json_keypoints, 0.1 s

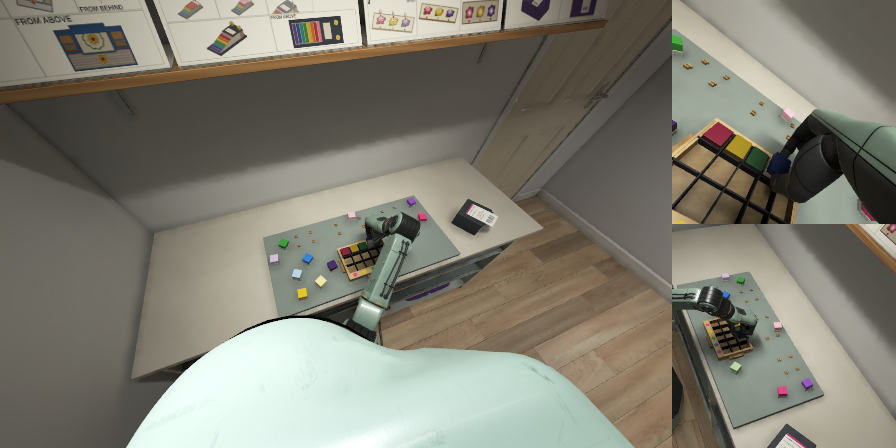R 473 -393 73, -1 0 -100, 99 -16 -1, 14, tips 20 33 148, 21 79 150, 9 54 76, -13 51 67. Base. Camera 96 -35 826, 54 -28 -79, -46 -89 0
{"arm": {"points": [473.7, -392.8, 193.5, 455.9, -390.5, 73.6, 489.6, -396.0, 73.4], "thumb": [19.6, 33.5, 148.2], "index": [20.6, 79.3, 149.9], "middle": [8.6, 54.1, 76.0], "ring": [-13.4, 50.8, 67.3]}, "base": [0.0, 0.0, 0.000]}

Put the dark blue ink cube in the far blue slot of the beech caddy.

{"arm": {"points": [473.7, -392.8, 188.4, 463.0, -391.7, 68.4, 482.7, -395.0, 68.3], "thumb": [20.7, 45.9, 145.4], "index": [22.3, 67.2, 146.9], "middle": [8.6, 54.2, 76.1], "ring": [-13.4, 50.8, 67.2]}, "base": [-0.1, 0.0, 0.000]}
